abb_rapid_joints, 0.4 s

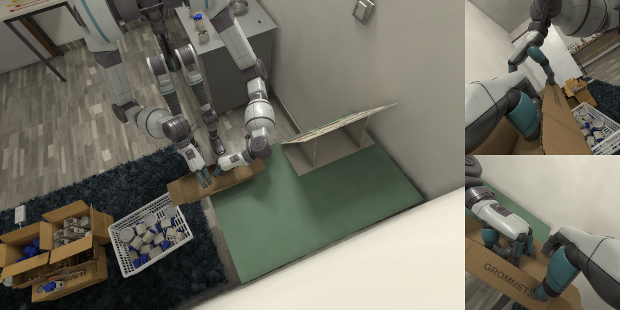R joints 22 15 -28 119 -7 -71 29, 617 -55 828, 22 2 -97, 97 8 23, 86, tips 21 3 153, 30 109 155, 6 109 154. L joints 36 22 -26 84 95 -68 -79, 620 7 775, 2 -55 -83, -4 83 -55, 0, tips 30 -54 100, 26 -61 154, 8 -54 93. Torso joints 515. Base. Camera 1081 0 1820, -45 9 -89, 36 93 -9
T_ROB_R: MoveAbsJ [22.4,15.0,-27.7,118.8,-6.8,-70.6,29.0], vmax, fine, tool0;
T_ROB_R: g_MoveTo 85.6;
T_ROB_R: Set_thumb [20.7,3.0,153.2];
T_ROB_R: Set_index [29.5,108.6,154.6];
T_ROB_R: Set_middle [6.0,109.4,154.2];
T_ROB_L: MoveAbsJ [36.2,21.8,-26.0,84.3,94.9,-68.3,-79.1], vmax, fine, tool0;
T_ROB_L: g_MoveTo 0.0;
T_ROB_L: Set_thumb [29.9,-54.1,100.0];
T_ROB_L: Set_index [25.6,-61.1,153.9];
T_ROB_L: Set_middle [8.3,-54.4,93.2];
Set_torso [515.3];
Set_base [0.0,0.0,0.0];

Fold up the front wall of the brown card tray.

T_ROB_R: MoveAbsJ [23.4,14.9,-27.5,118.4,-6.0,-71.6,28.5], vmax, fine, tool0;
T_ROB_R: g_MoveTo 66.5;
T_ROB_R: Set_thumb [21.7,14.1,153.2];
T_ROB_R: Set_index [29.5,108.4,154.6];
T_ROB_R: Set_middle [6.0,109.3,154.2];
T_ROB_L: MoveAbsJ [36.3,21.3,-26.3,83.0,94.4,-68.1,-79.9], vmax, fine, tool0;
T_ROB_L: Set_thumb [29.9,-54.3,99.9];
T_ROB_L: Set_index [25.6,-60.1,153.0];
T_ROB_L: Set_middle [8.5,-53.9,93.7];
Set_torso [514.2];
